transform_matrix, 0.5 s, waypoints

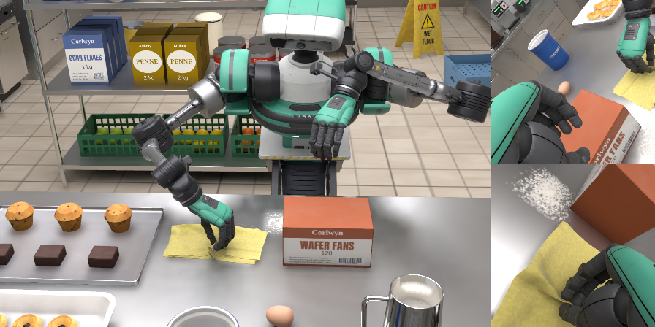R 541 -209 15, 1 -3 -100, 2 100 -3, 2, tips 15 37 125, 21 54 125, 4 52 125, -13 48 121, -28 52 110. L 454 41 216, 12 -8 -99, -85 50 -14, 24, tips 15 -27 124, 21 -66 125, 4 -67 125, -13 -67 122, -28 -69 109. Camera 1702 -12 872, -87 -9 -48, -8 100 -4
right matrix: -1.000 0.022 0.008 0.541 0.022 0.999 -0.029 -0.209 -0.009 -0.029 -1.000 0.015; gripper: 0.002; thumb: 0.015 0.037 0.125; index: 0.021 0.054 0.125; middle: 0.004 0.052 0.125; ring: -0.013 0.048 0.121; little: -0.028 0.052 0.110
left matrix: -0.510 -0.852 0.115 0.454 -0.860 0.504 -0.078 0.041 0.009 -0.139 -0.990 0.216; gripper: 0.024; thumb: 0.015 -0.027 0.124; index: 0.021 -0.066 0.125; middle: 0.004 -0.067 0.125; ring: -0.013 -0.067 0.122; little: -0.028 -0.069 0.109

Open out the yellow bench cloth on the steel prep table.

right matrix: -1.000 0.021 0.002 0.540 0.021 0.999 -0.034 -0.210 -0.003 -0.034 -0.999 0.031; gripper: 0.000; thumb: 0.015 0.041 0.124; index: 0.021 0.049 0.125; middle: 0.004 0.047 0.125; ring: -0.013 0.047 0.121; little: -0.028 0.050 0.109
left matrix: -0.510 -0.853 0.114 0.455 -0.860 0.504 -0.078 0.041 0.009 -0.138 -0.990 0.215; ring: -0.012 -0.067 0.122
